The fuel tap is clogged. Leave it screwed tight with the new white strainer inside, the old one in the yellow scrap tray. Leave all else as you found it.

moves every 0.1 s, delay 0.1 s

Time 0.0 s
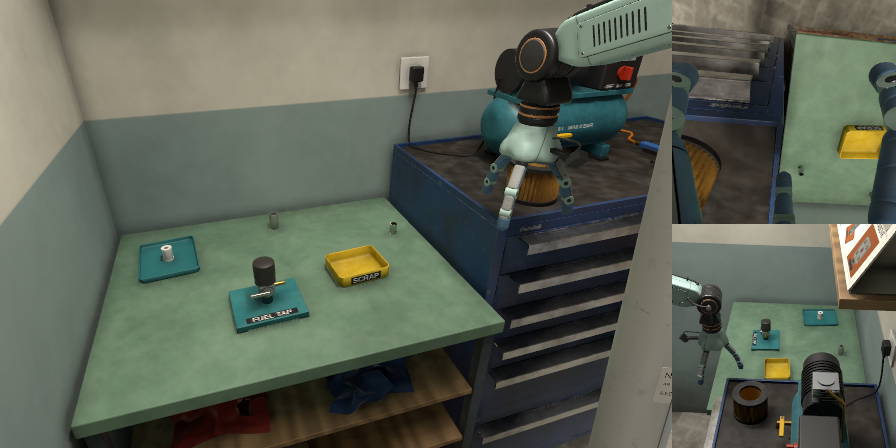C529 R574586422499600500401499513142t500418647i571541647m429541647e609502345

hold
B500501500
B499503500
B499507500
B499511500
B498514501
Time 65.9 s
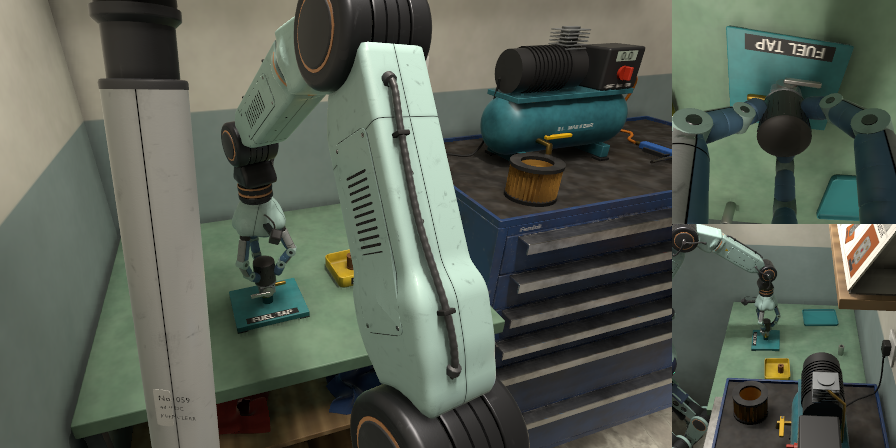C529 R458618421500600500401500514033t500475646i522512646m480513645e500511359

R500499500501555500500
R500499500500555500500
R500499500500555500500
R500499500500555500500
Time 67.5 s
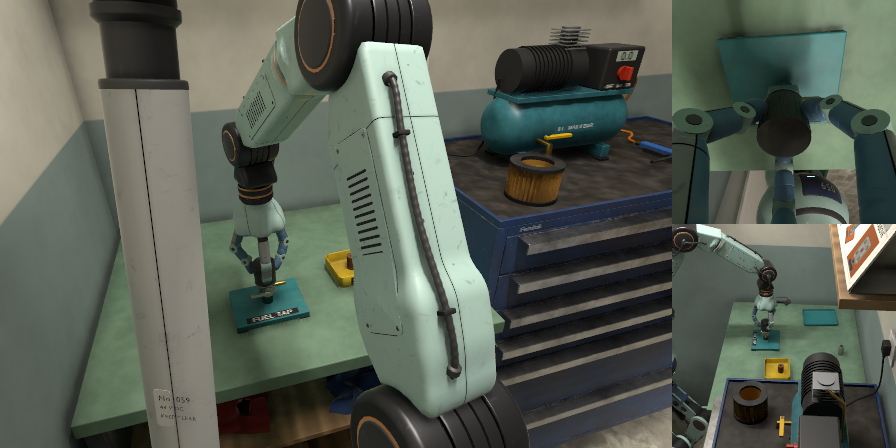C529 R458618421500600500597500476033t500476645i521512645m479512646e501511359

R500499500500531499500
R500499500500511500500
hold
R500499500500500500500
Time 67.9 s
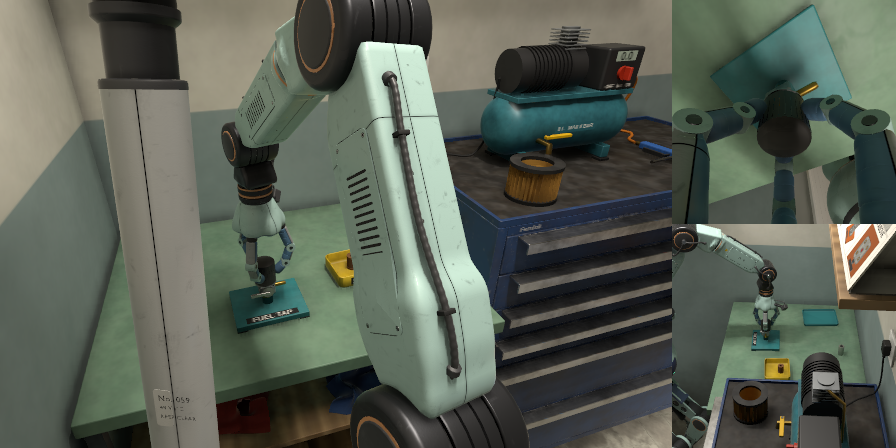C529 R458618421500600500575500433033t500476645i521512645m479512646e501511359

hold
Rt500519491i475487486m524485486
Rt500507498i491495497m509495497
R500499500500498500500t500499500i501500500m499500500
R500499500500493500500t500497500i502501500m498501500
R500500500500487500500t500496500i503502500m497502500
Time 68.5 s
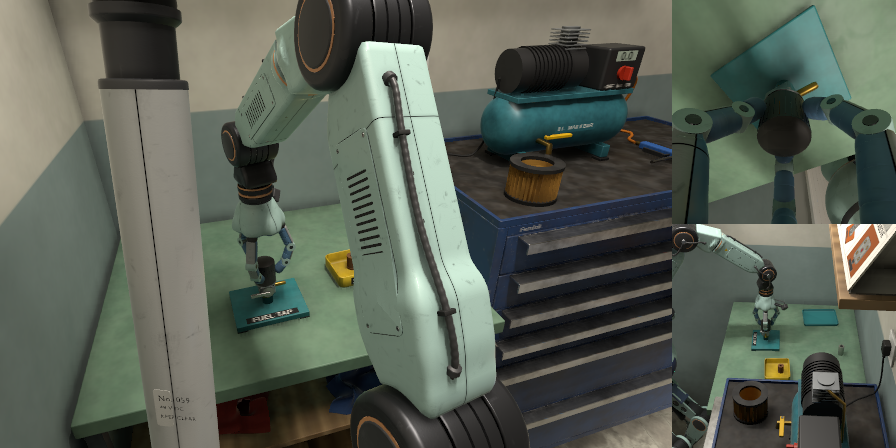C529 R458618421500600500576500435037t500474646i523514646m477513646e501511359

R500500500500475500500
R500500500500463500500t500499500
R500500500500455500500t500499500i501501500m499501500
R500500500500450500500t500499500i502501500m498501500
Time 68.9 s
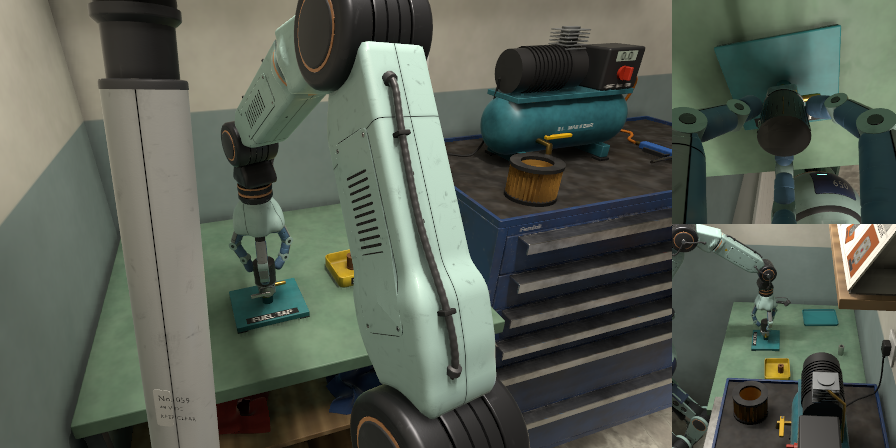C529 R458618421500600500597500474043t500471646i525515646m475515646e501511359

R500500500500448500500t500498500
R500500500499449500500
R500500500499448500500i501500500
R500500500500448501500
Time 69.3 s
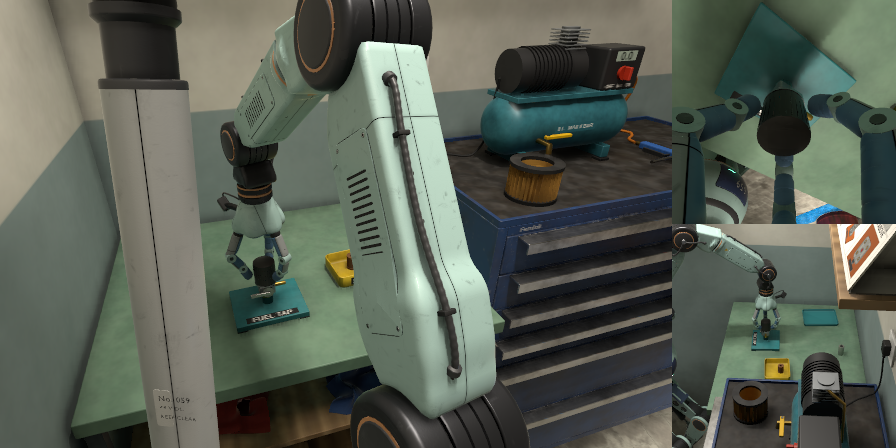C529 R458618421500600500586500551046t500469646i527516646m473516646e500511359

R501500500500448501500
R501500500500448500500
R500500500500449500500
R499500500500448500500
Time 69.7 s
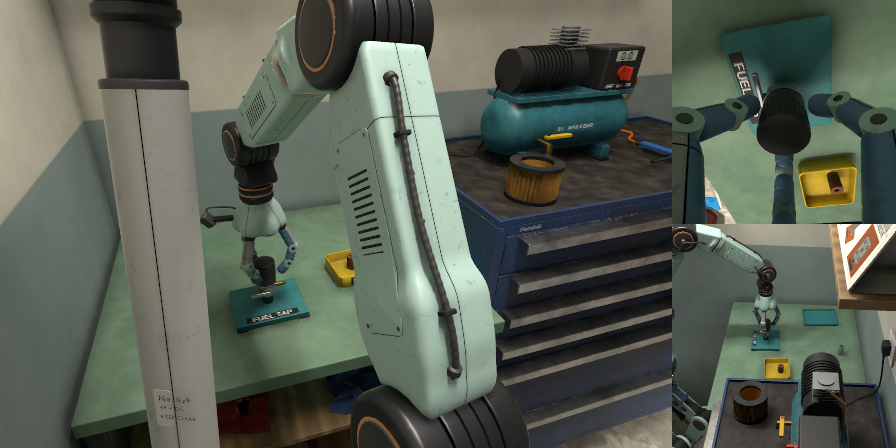C529 R458618421500600500533500594047t500469646i527516646m473516646e501511359

R500500500500448500500
R500500500499448500500
R500500500499448500500
R500501500500448500500
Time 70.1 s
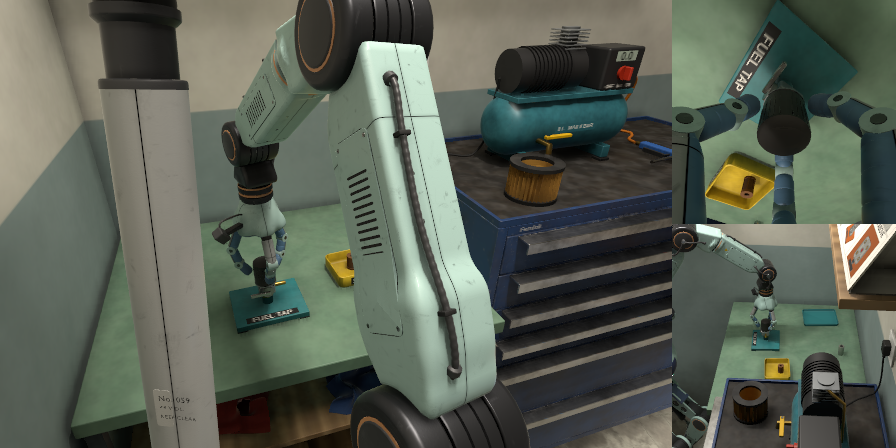C529 R458618421500600500456500590047t500469646i527516646m473516646e501511359

R500500500500448500500
R500500500500448500500
R500500500500448500500
R500500500500448500500
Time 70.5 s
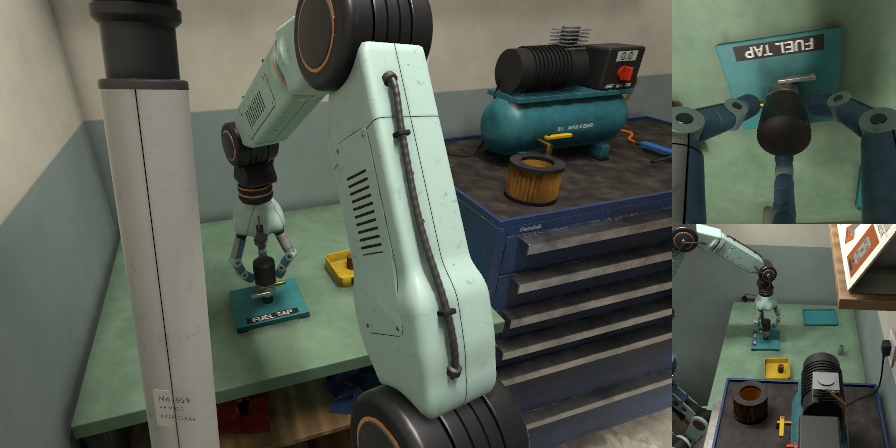C529 R458618421500600500402500521047t500469646i527516646m473516646e501511359

R500500500500448500500
R500500500500451500500
R500500500500470500500
hold
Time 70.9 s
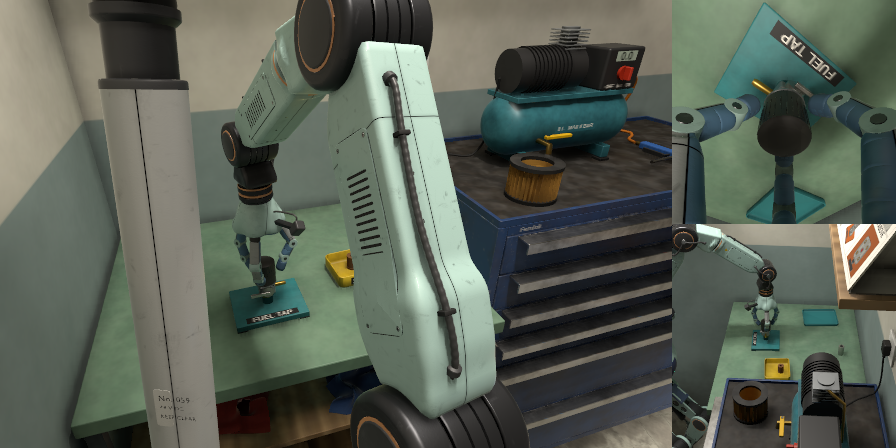C529 R458618421500600500413500451047t500469646i527516646m473516646e501511359

hold
hold
Rt500504500i496498500m504498500
R500500500500501500500
Rm504498500
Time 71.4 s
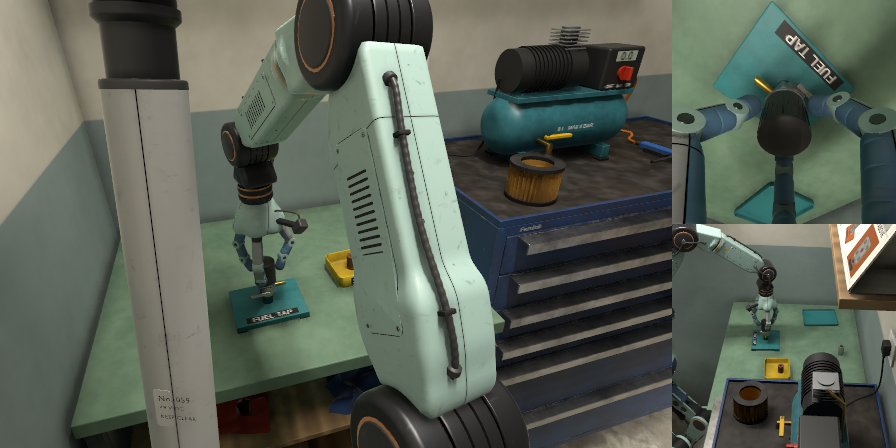C529 R458618421500600500415500448043t500471646i526515646m474515646e501511359

R500500500500501500500t500503500i496498500m504497500
Rt500504500i496498500m504497500
R500500500500501500500t500499500i499499499m501499499
R500500500500502500500t500509497i487492494m514492494
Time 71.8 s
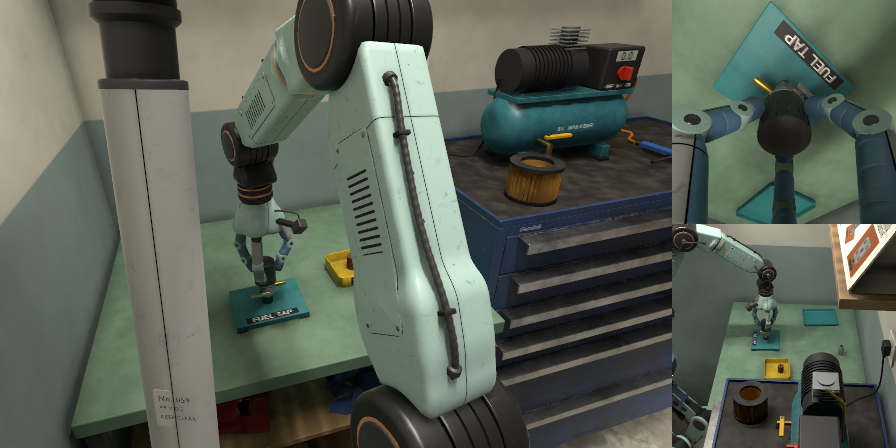C529 R458618421500600500414500449038t500473646i523514647m477514647e501511359

R500500500500504500500t500520491i475485485m526485485
R500500500500512500500t500527487i467482479m533481478
R500500500500524500500
R500499500500538500500t500525487m531481479
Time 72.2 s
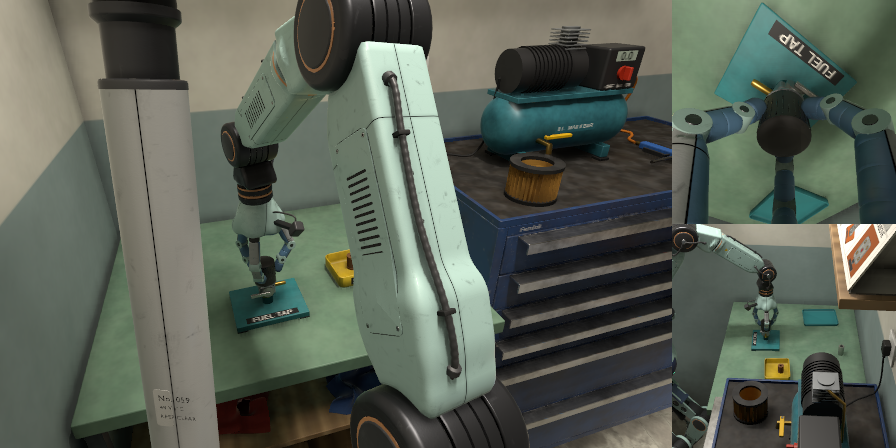C529 R458618421500600500408500462034t500475646i522512646m479513646e501511359

R500499500500549500500
R500499500500554500500
R500499500500555500500
R500499500500555500500
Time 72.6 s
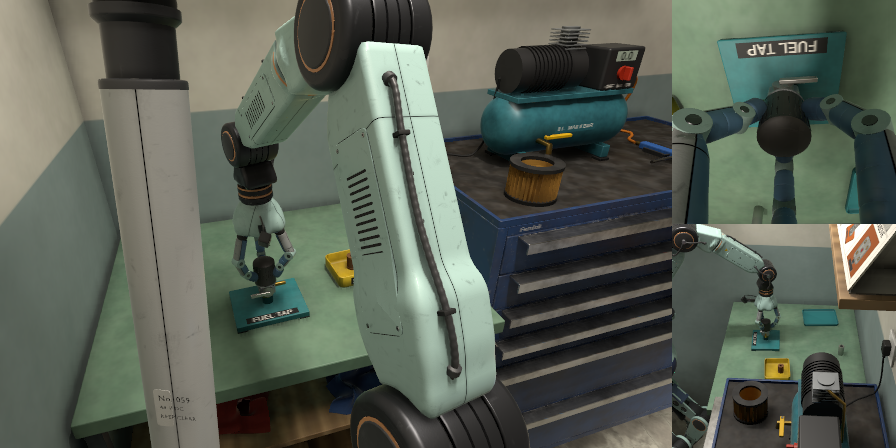C529 R458618421500600500406500535034t500475646i522512645m479513646e501511359

R500499500500554500500
R500499500500554500500
R500499500500555500500
R500499500500555500500
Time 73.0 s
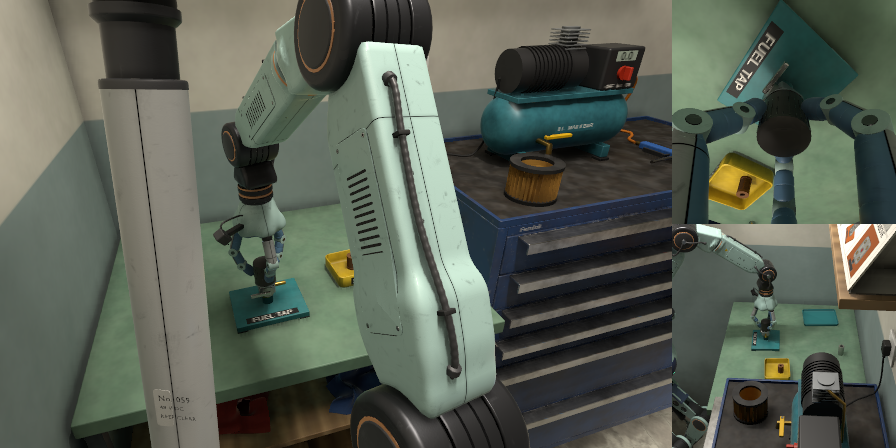C529 R458618421500600500463500593034t500475646i522512645m479513646e501511359

R500499500500554499500
R500499500500555499500
R500499500501555500500
R500499500501554500500
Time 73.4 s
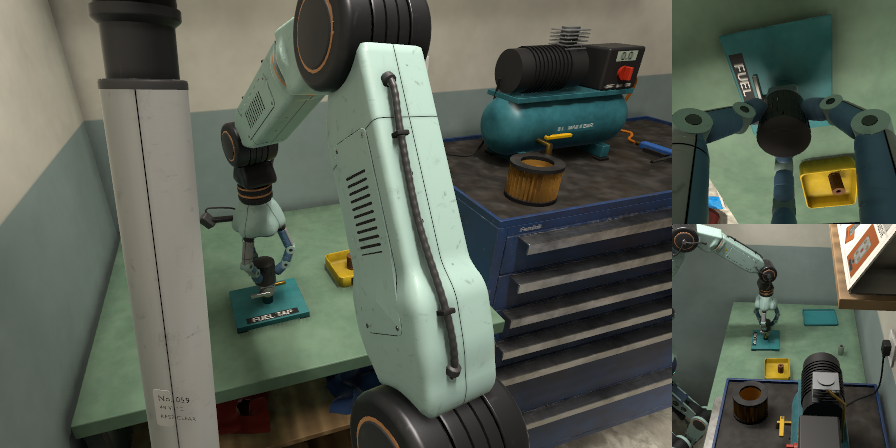C529 R458618421500600500544500590034t500475646i521512645m478512646e500511359

R500499500500554500500
R500499500500554500500
R500499500500555500500
R500499500500555499500
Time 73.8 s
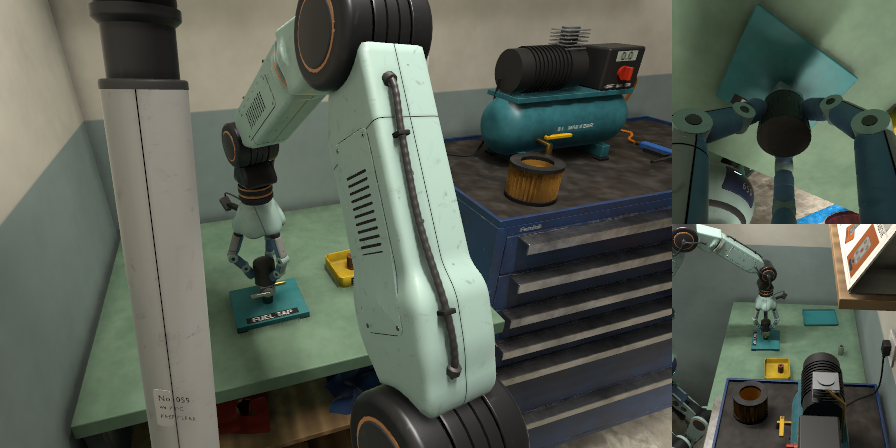C529 R458618421499600500596501528034t500475645i521513645m478513646e501511359

R500499500500554499500
R500499500501554500500
R500499500501552500500
R500499500500531500500
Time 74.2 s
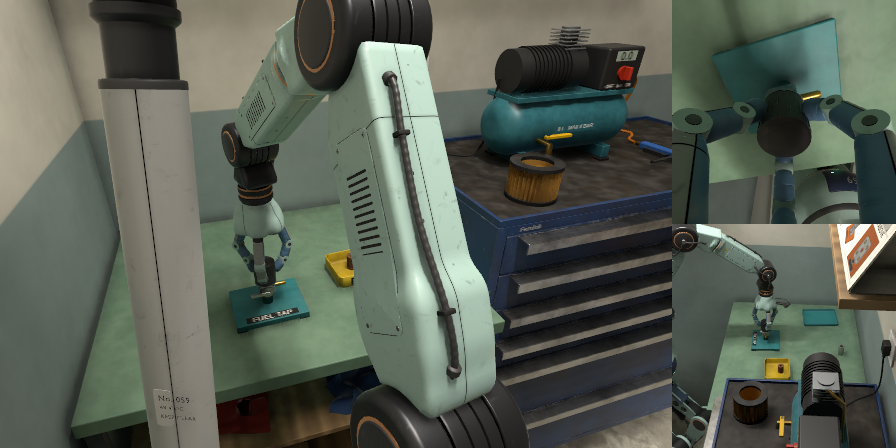C529 R458618421500600500585501448034t500475645i521513645m478513646e501511359

R500499500500510500500
R500499500500502500500
hold
Rt500519491i476486486m525486485
Rt500507498i491495497m509495497
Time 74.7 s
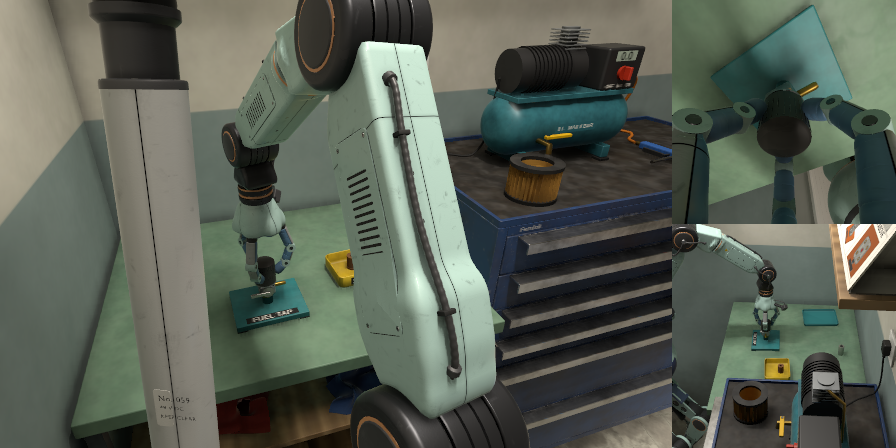C529 R458618421499600500574501433034t500475645i521513645m478513646e501511359

R500499500500498500500t500499500i501500500m499500500
R500500500500493500500t500497500i503501500m498501500
R500500500500486500500t500496500i503501500m497502500
R500500500500473500500i502501500
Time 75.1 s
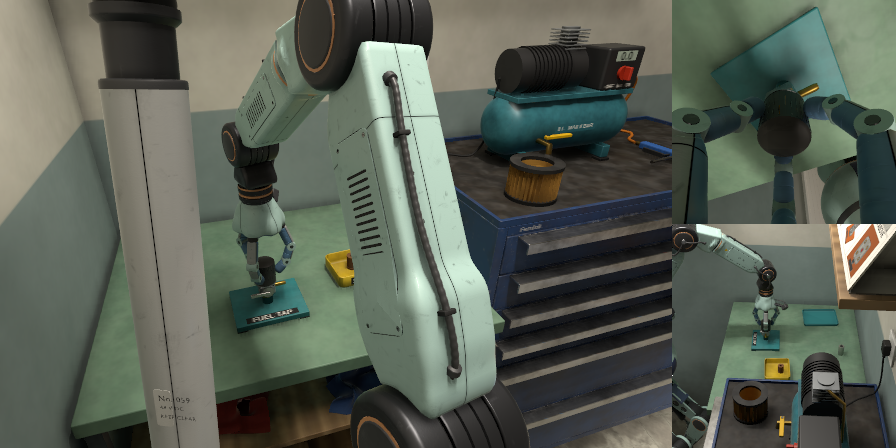C529 R458618421499600500577501437038t500473646i523514646m476513647e501511359

R500500500500461500500t500499500i502501500m498502500
R500500500500452500500t500499500i502501500m498501500
R500500500500448500500t500498500
R500500500499446500500i502501500
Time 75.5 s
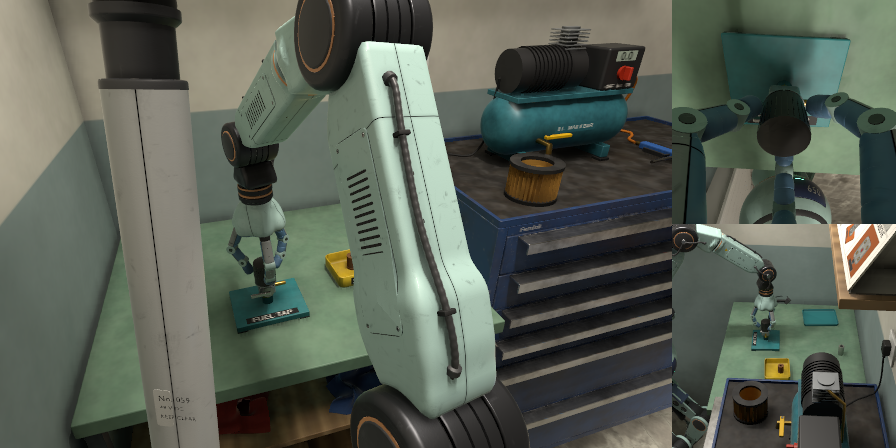C529 R458618421500600500600500497044t500470646i526515646m473515647e501511359

R500500500499446500500t500498501
R500500500500445500500
R501500500500445500500
R500500500500446501500
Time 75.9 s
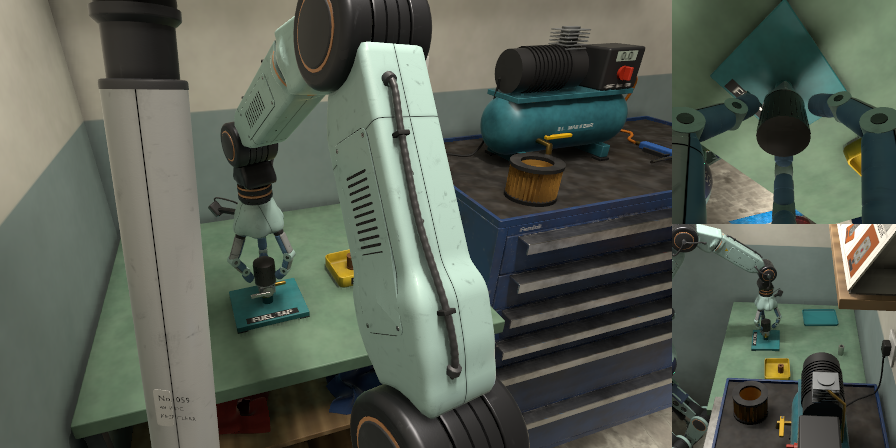C529 R458618421500600500577500564047t500468647i527516646m473515647e500511359

R500500500500445501500
R500500500500446500500
R500500500500446500500
R500500500499446500500
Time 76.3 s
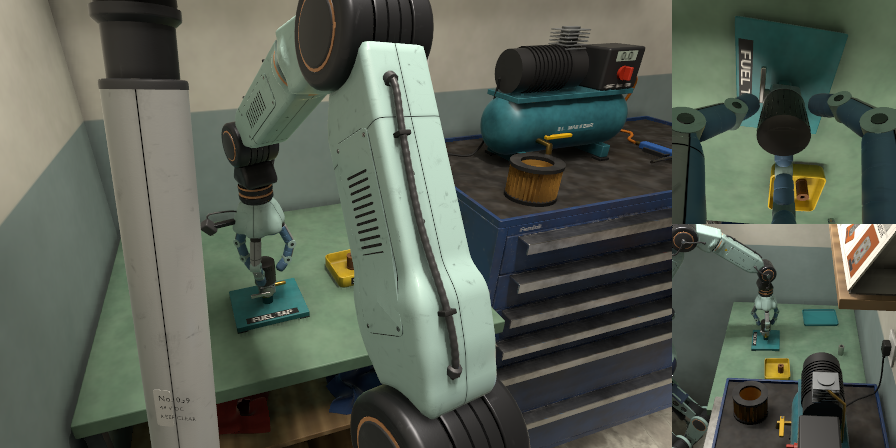C529 R458618421500600500494500600047t500468647i528516646m473515647e501511359

R500500500499445500500
R500500500500445500500
R500500500500445500500
R500500500500446500500
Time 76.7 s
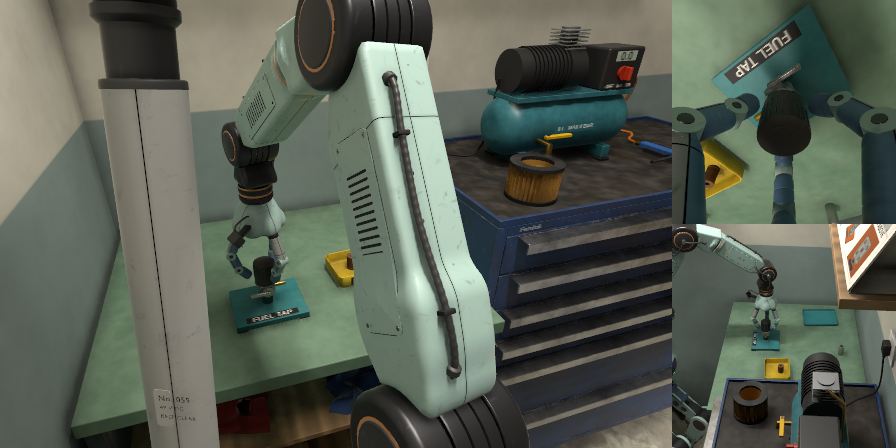C529 R458618421500600500422500562047t500468647i528516646m473515647e501511359

R500500500500446500500
R500500500500445500500
R500500500500445500500
R500500500500446500500
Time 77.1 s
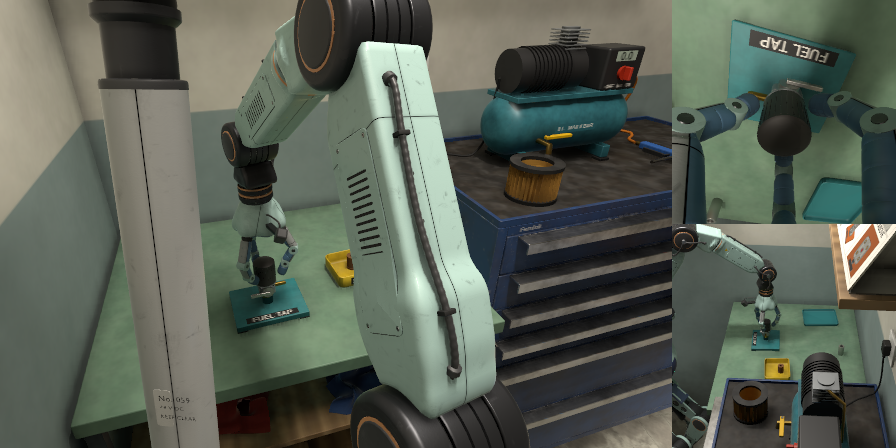C529 R458618421500600500401500484047t500468647i528516646m473515647e501511359

R500500500500446500500
R500500500500445500500
R500500500500449500500
R500500500500469500500
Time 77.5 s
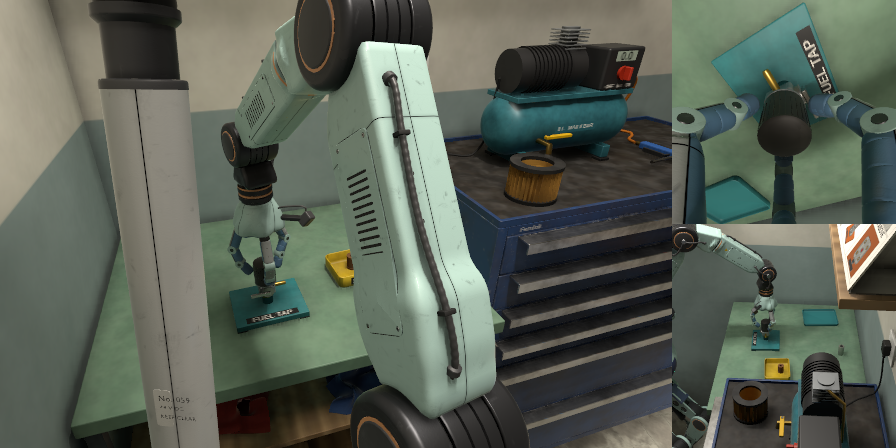C529 R458618421500600500445500416047t500468647i528516646m473515647e501511359

hold
R500500500500499500500
hold
Rt500506500i497498501m504498500
hold
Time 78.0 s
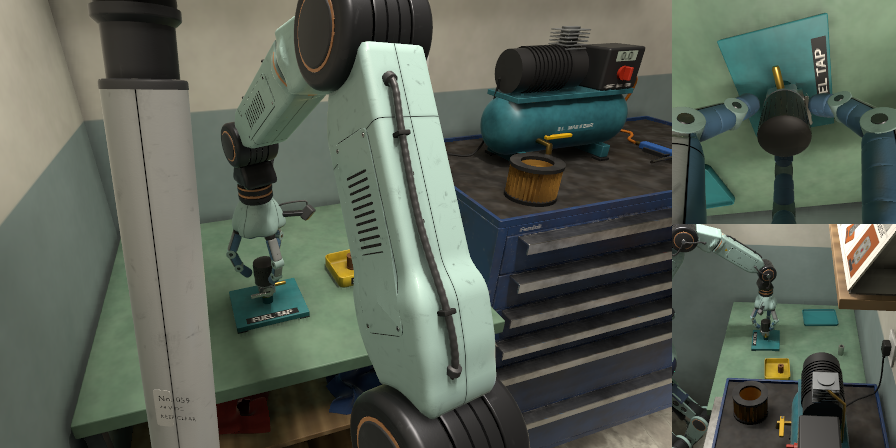C529 R458618421500600500461500408047t500468647i528516646m473515647e501511359

Rt500506500i496498500m504498500
R500500500500501500500t500506500i495497500m504498500
R500500500500502500500t500501500i495497500m501500500
Rt500502499i499499499m501499499
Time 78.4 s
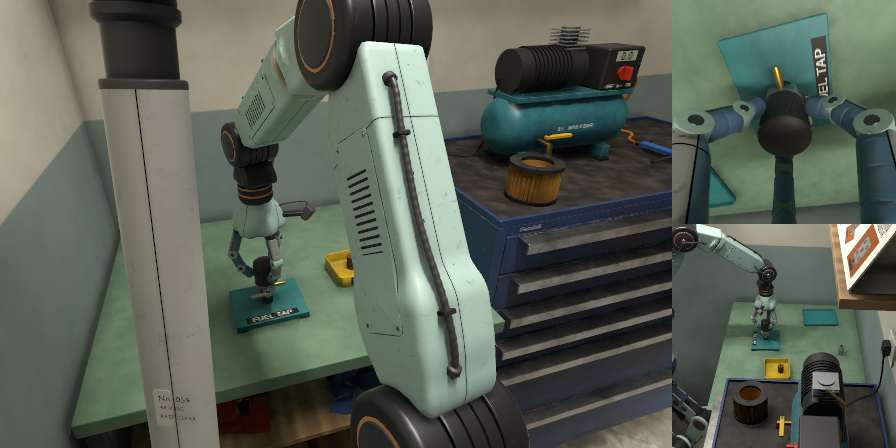C529 R458618421500600500460500408038t500474647i524514647m476514647e501511359

R500500500500501500500t500512495i486492494m514491494
Rt500522490i475486486m526485486
R500500500500503500500
R500500500500512500500t500521490i476486486
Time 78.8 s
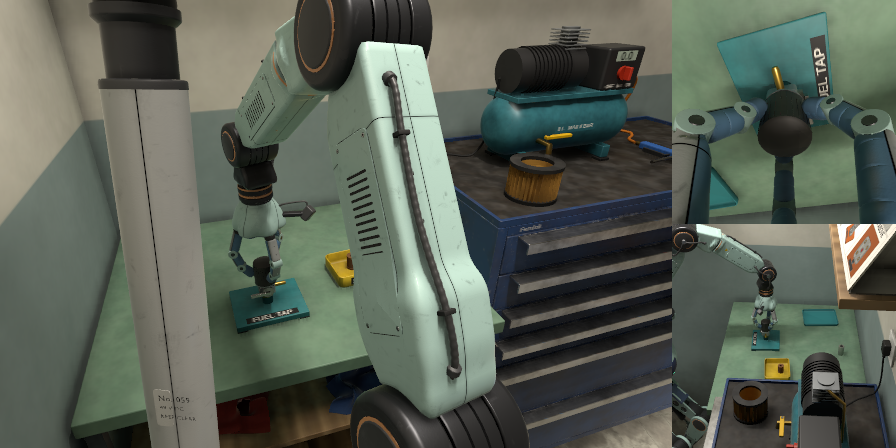C529 R458618421500600500458500409034t500476646i522513646m478513646e501511359

R500500500500523500500i475486486m525485486
R500500499500536500500t500521490i474486485m524484485
R500500499500546500500t500522490i473486485m525483485
R500500500500551500500t500524488i471485483m527483483
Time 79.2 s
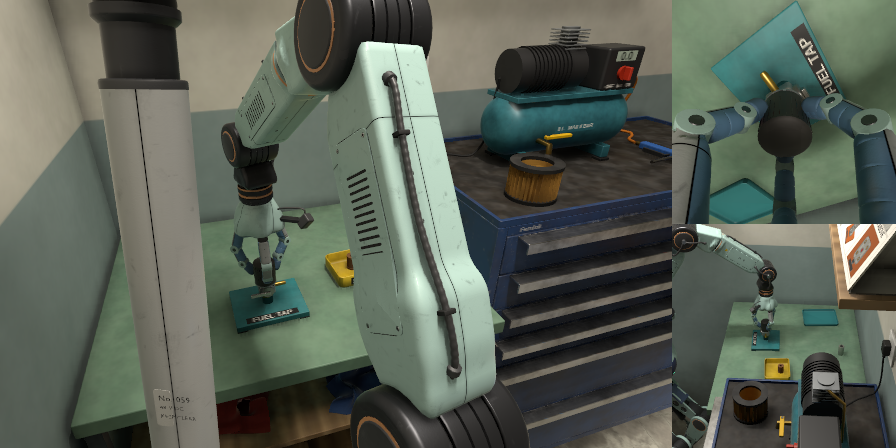C529 R458618421500600500424500435034t500476646i522512646m479513646e501511359

R500500500500551500500t500526486i469484480m530481480
R499500500500552500500t500527485i467483478m531480478
R499499500500552500500
R499499500500552500500m531480479
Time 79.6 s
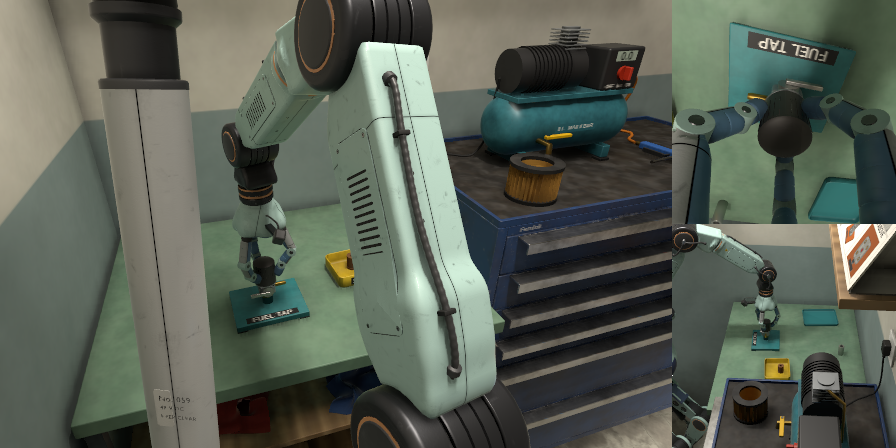C529 R458619421500600500400500508033t500476646i522512646m479513646e501511359

R499499500500551500500
R499499500500551500500
R499499501500552500500
R499499501501552500500
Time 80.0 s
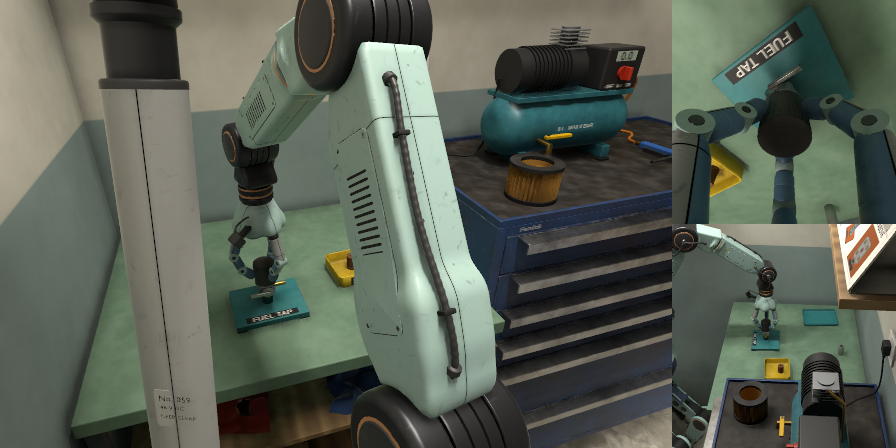C529 R458619421500600500435500576033t500476646i522512646m479513646e501511359

R500499501501551500500
R500499501500551500500
R500499501500552500500
R500499501500552500500
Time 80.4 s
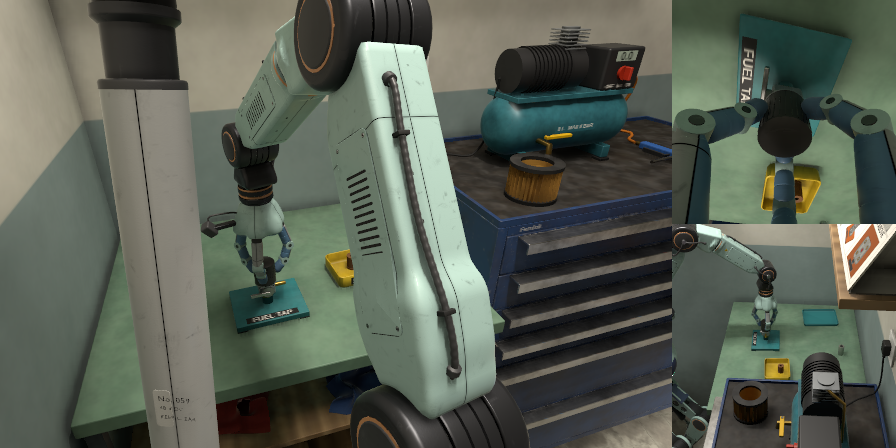C529 R458619420500600500509500600033t500476646i522512646m479513646e501511359

R500499501500551500500
R500499501500552499500
R500499501501551499500
R500499501501551500500
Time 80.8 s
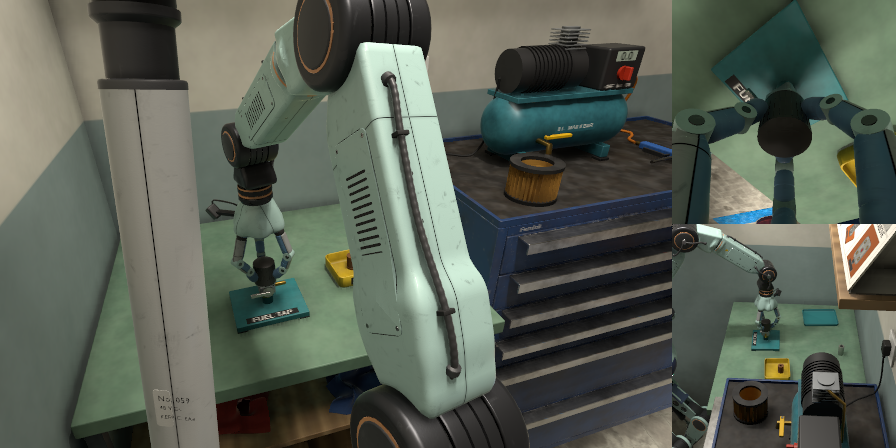C529 R458619421500600500577500564033t500476646i522512646m479513646e500511359

R501499501500550500500
R501499501500545500500
R500499500500539499500t500527486m530479479
R501499500500531499500
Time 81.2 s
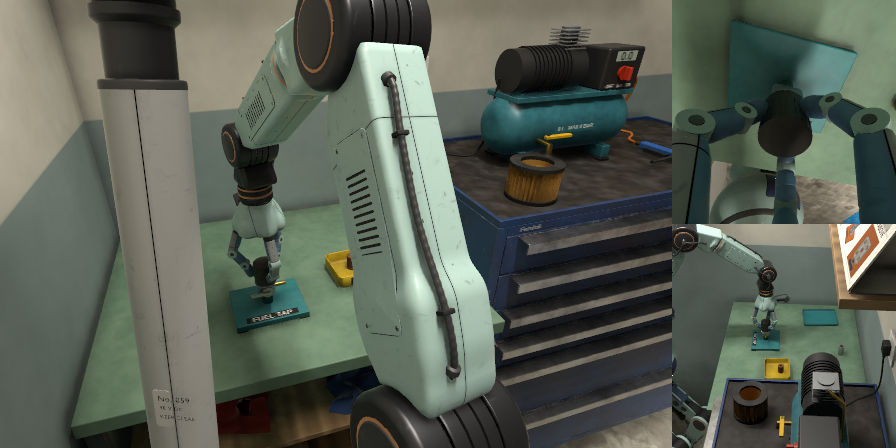C529 R458619420500600500600500498033t500476646i523510646m480515646e500511359

R501499501500525500500i465487479m527476479
R501499501501515500500i464489478m526475479
hold
Ri463491478m525471479
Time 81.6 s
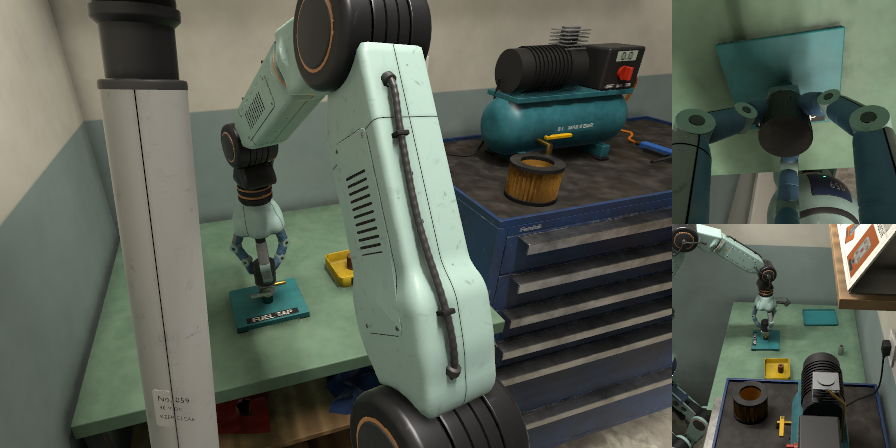C529 R458619421500600500595500469033t500477646i524508646m482517646e500511359

hold
Rt500521490i471490484m522478484
Rt500507497i489498496m507492496
R501499501500502500500t500499500i501501500m499501500
Rt500497500i502502500m497501500
R501498500500502500500t500496500i504503500m496502500
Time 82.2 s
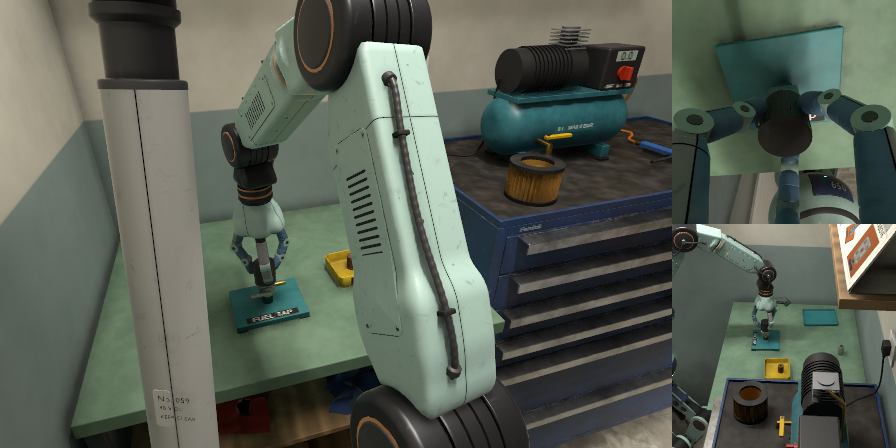C529 R458618421499600500595501468037t500474646i526508646m480518646e501511359

R500491500t500483500i514512500m484505500
R500481500t500469499i522517501m473510500
R500471500t500464500i528521501m467514501
R500463500t500464500i531521500m466517500
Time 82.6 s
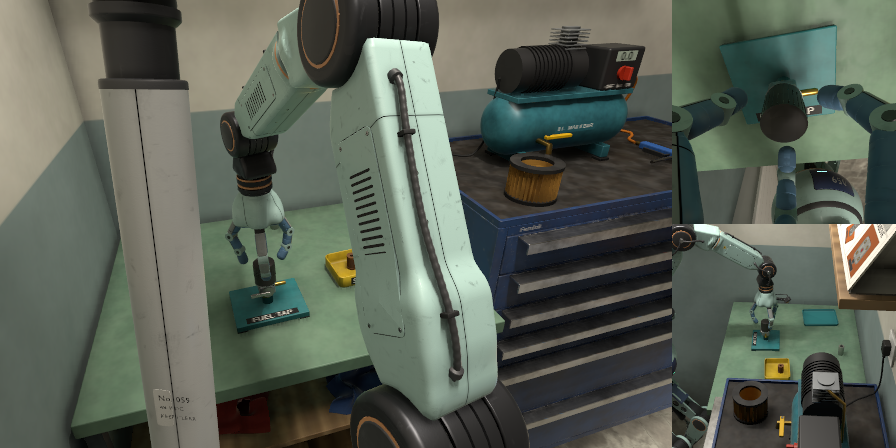C529 R458612421499600500594501467079t500451647i541521647m461525647e502510357

R500460500t500474500i522515500m477512500
R500461500t500486500i515510499m484508499
R500469500t500495500
R500477500t500498500
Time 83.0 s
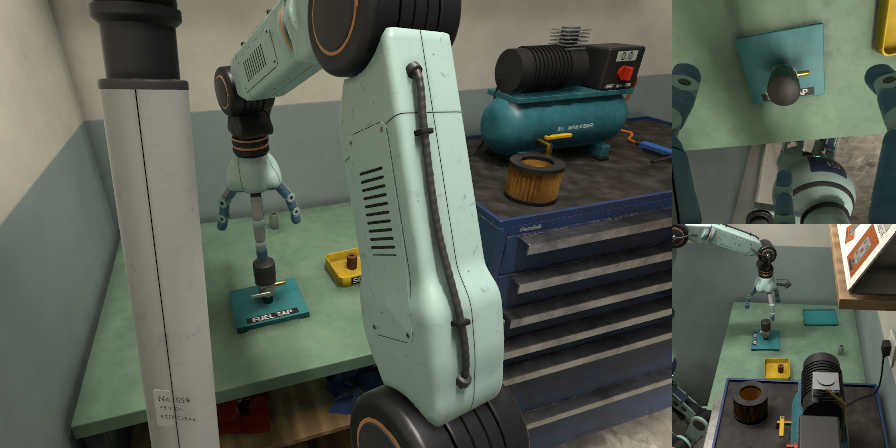C529 R458597421499600501594501467142t500420647i568539647m433540647e505507352

R500488500
hold
hold
hold
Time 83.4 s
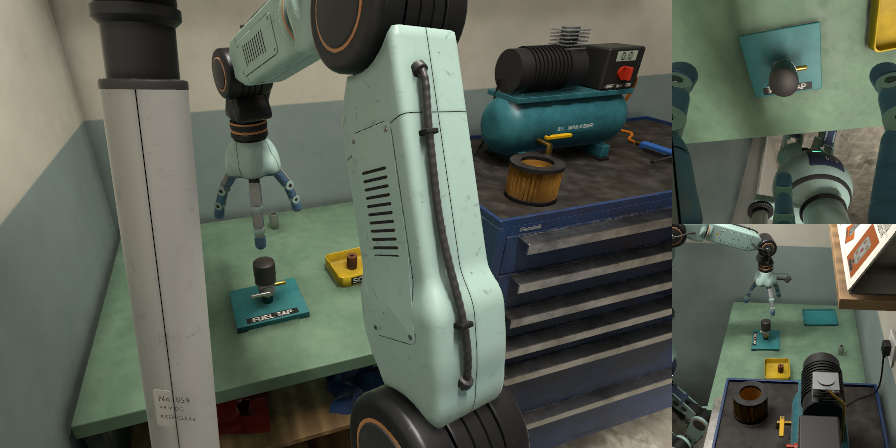C529 R458591421499600500594501467142t500417647i571541647m429541647e505506351

hold
hold
hold
hold
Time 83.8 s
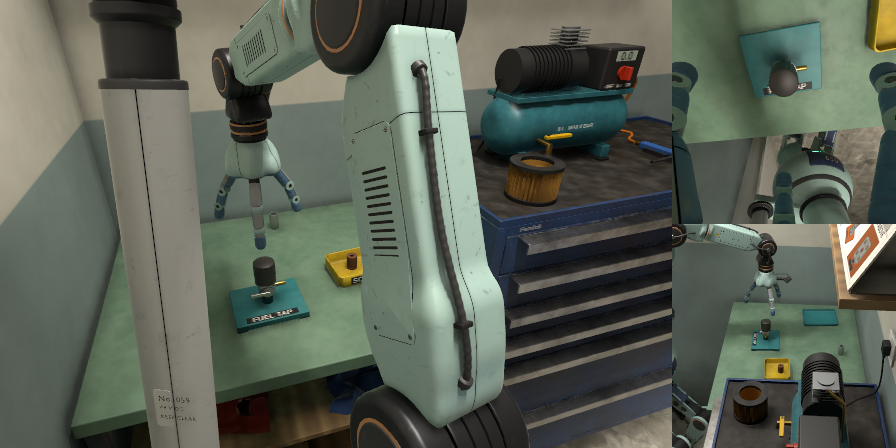C529 R458591421499600500594501467142t500417647i571541647m429541647e505506351

hold
hold
hold
hold
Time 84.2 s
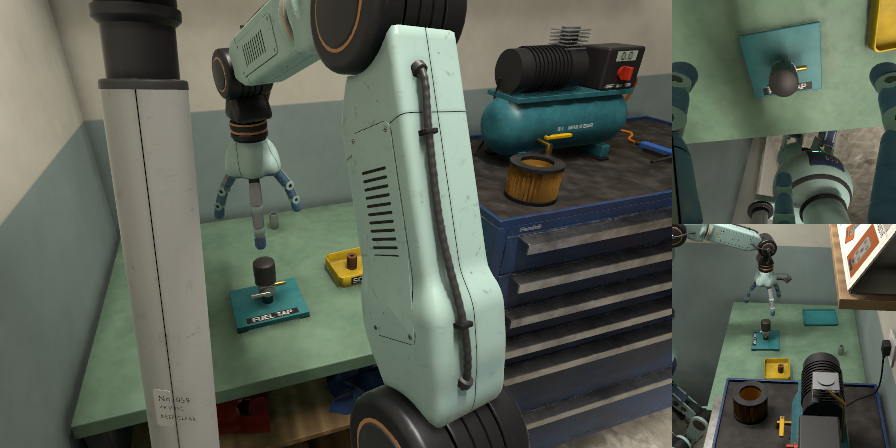C529 R458591421499600500594501467142t500417647i571541647m429541647e505506351

done
